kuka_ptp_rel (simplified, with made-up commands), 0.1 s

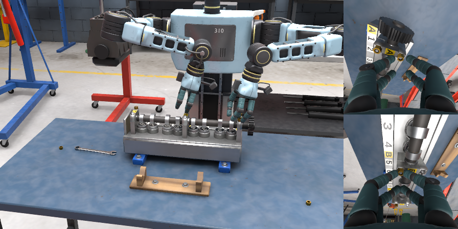R joints 105 20 -104 121 98 -93 92, 324 -71 988, 4 -29 -96, 99 12 0, 8, tips 18 -12 131, 19 13 130, -19 6 128, -19 -7 128. L joints 99 61 -101 133 -91 67 95, 375 124 990, 12 -27 -96, 92 39 0, 21, tips 19 18 131, 19 -19 131, -19 -18 131, -19 19 131. Torso joints 722. Base. Camera 1542 127 1516, -89 -17 -41, -19 98 -1

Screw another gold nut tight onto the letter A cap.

R: PTP_REL {A1 -0.49, A2 0.79, A3 0.10, A4 -1.22, A5 2.35, A6 0.86, A7 9.60}
R: GRIP(0.0)
L: PTP_REL {A1 -0.22, A2 -1.45, A3 0.23, A4 0.72, A5 -2.95, A6 2.59, A7 13.33}
L: GRIP(20.7)
